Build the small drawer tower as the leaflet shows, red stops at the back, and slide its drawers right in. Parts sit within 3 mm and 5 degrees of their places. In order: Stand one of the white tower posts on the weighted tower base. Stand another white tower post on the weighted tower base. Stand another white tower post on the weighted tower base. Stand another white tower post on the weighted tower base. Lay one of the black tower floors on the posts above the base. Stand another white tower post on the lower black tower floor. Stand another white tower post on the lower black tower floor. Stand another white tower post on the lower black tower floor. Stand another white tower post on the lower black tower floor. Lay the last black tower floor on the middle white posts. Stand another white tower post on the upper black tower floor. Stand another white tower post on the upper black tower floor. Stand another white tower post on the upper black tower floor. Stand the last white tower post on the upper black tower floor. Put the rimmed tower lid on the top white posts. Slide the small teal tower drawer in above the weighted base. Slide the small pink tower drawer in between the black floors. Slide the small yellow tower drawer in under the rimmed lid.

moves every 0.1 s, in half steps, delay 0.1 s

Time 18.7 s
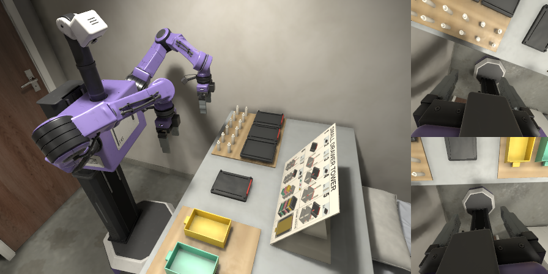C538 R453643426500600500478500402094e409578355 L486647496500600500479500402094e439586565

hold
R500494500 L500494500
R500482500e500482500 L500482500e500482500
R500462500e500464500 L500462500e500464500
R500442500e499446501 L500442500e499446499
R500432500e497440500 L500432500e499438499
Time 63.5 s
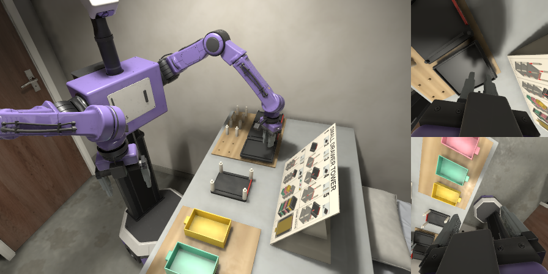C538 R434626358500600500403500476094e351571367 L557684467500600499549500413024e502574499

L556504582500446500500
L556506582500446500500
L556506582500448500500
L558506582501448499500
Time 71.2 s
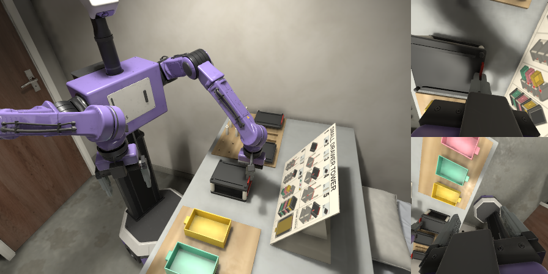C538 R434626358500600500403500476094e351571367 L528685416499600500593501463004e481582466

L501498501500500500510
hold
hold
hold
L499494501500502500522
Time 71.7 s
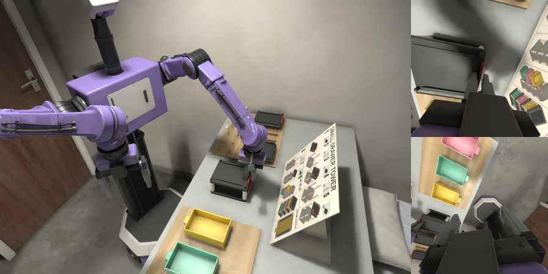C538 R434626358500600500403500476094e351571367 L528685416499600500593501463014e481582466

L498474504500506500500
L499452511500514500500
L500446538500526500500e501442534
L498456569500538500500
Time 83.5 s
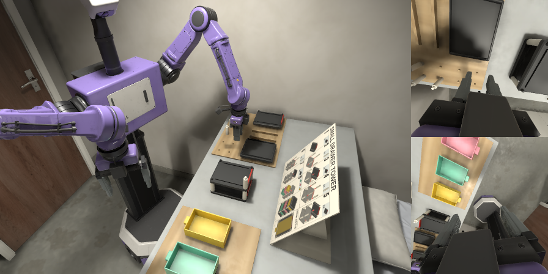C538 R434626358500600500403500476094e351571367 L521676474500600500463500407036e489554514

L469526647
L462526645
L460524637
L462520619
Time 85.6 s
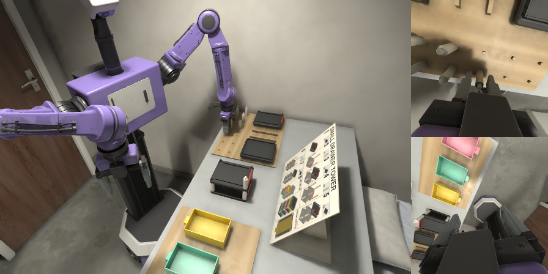C538 R434626358500600500403500476094e351571367 L512696513500600500463500407036e495560524

L499502501500502500464
hold
hold
L500502500500500500500
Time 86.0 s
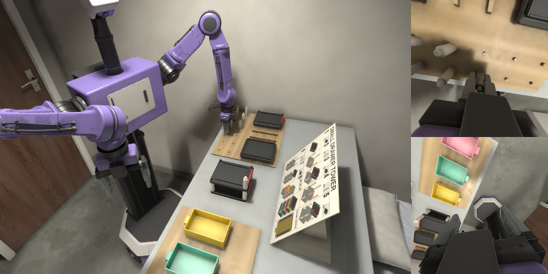C538 R434626358500600500403500476094e351571367 L512697514500600500463500407016e496560523

hold
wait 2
L500476497
L501450489
L503432459
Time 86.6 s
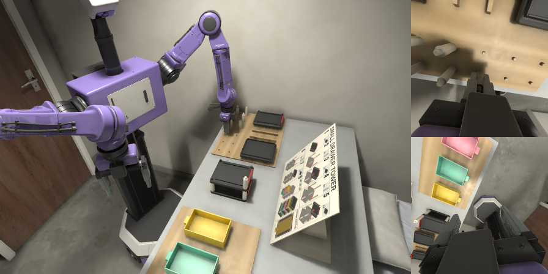C538 R434626358500600500403500476094e351571367 L512696513500600500463500407016e496560523

L504428424e456458505
L504440388e470472476
L505452366
L507462353
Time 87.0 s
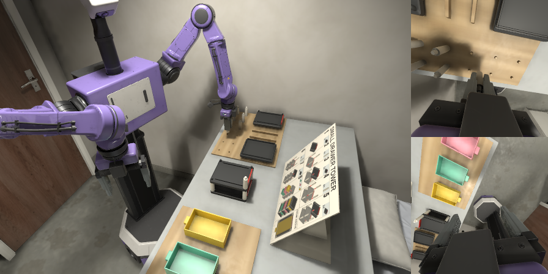C538 R434626358500600500403500476094e351571367 L512686503500600500463501407016e489554524

L504466350
L496468350
L486468351
L473468352
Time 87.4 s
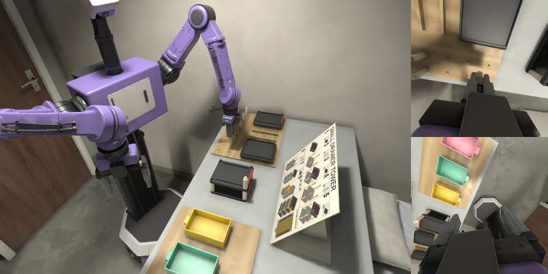C538 R434626358500600500403500476094e351571367 L513681481500600501463501407016e488553514

L463470352e481504428
L453470356e475504431
L444470359e472504431
L440470363
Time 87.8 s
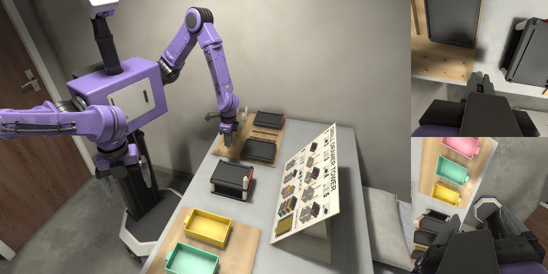C538 R434626358500600500403500476094e351571367 L509676459500600501463501407016e485553503

L437472363
L434474362
L436478361
L434482362
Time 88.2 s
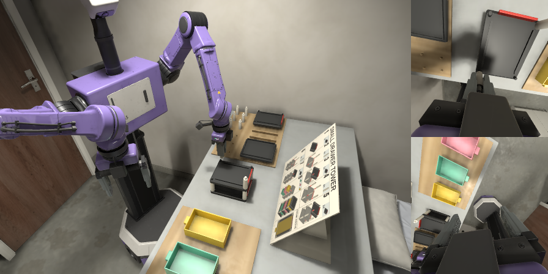C538 R434626358500600500403500476094e351571367 L500672438500600501463501407016e480554492

L437490368
L450512394
L464532425497500500500
L479536459
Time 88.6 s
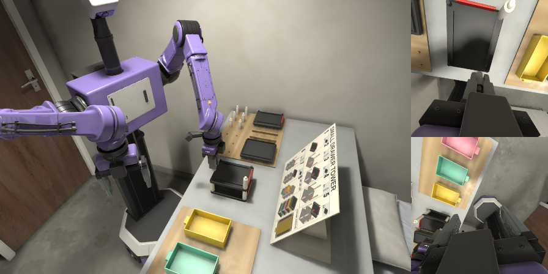C538 R434626358500600500403500476094e351571367 L491671419500600501463501407016e474559480

hold
hold
hold
L500500500
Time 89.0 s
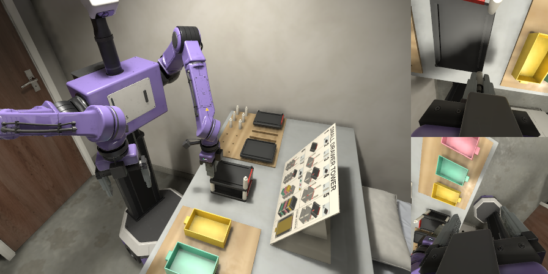C538 R434626358500600500403500476094e351571367 L490675416500600500463500407016e473563475

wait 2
L501502501
hold
L500506503
L500510500e509508498
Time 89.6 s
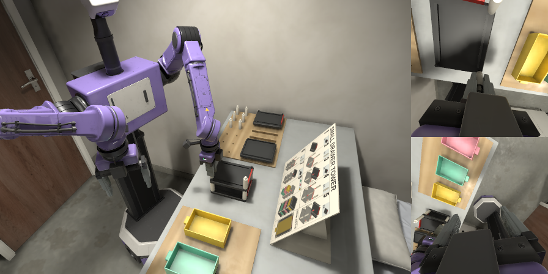C538 R434626358500600500403500476094e351571367 L490675416500600500463500407016e473563475

L500514500
L500516500
L500516500
L500514500
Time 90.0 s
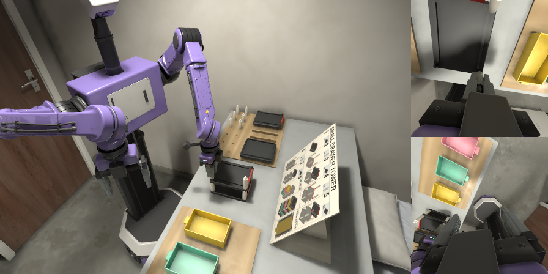C538 R434626358500600500403500476094e351571367 L490677416500600500463500407016e474564474

L500514500
L500512500
hold
hold
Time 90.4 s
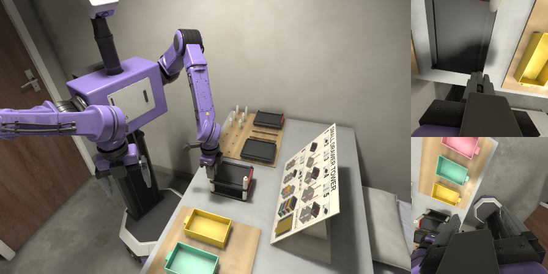C538 R434626358500600500403500476094e351571367 L490679416500600500463500407016e475565473

hold
L500504500500500500520
hold
hold
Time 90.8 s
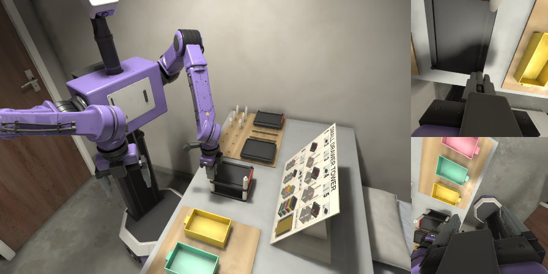C538 R434626358500600500403500476094e351571367 L490680416500600500463500407033e475565473

hold
L499484501
L499456501
L506430513
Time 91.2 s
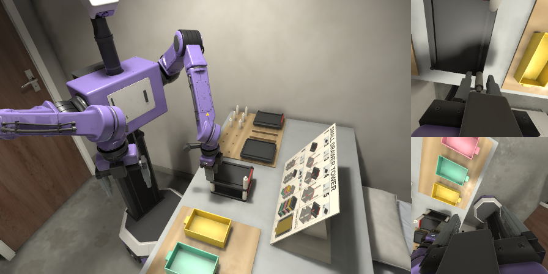C538 R434626358500600500403500476094e351571367 L490679416500600500463500407036e475565473

L518412535
L534426570
L550456603
L561490626
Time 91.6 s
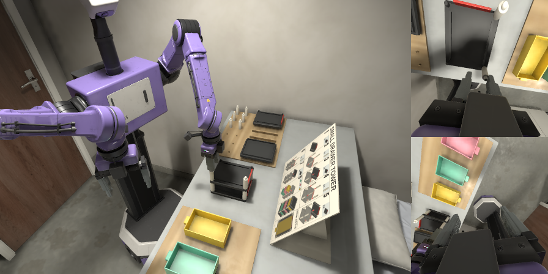C538 R434626358500600500403500476094e351571367 L492668421501600499463500407036e474558480

L569512638e541474587
L570520642
L570524645
L570524645
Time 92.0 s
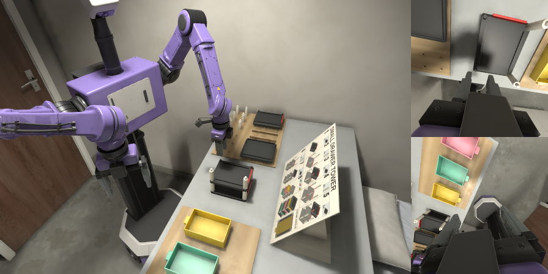C538 R434626358500600500403500476094e351571367 L502669441500600499463499407036e479553493

L570524645
L570526645
L570526645e534506591
L567526648
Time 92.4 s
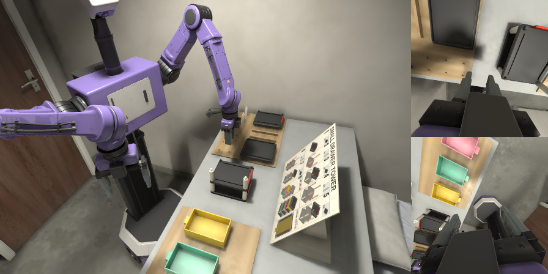C538 R434626358500600500403500476094e351571367 L513672463500600499463499407036e484552506

L561524650
L550526652
L537526656
L518526659503500500500
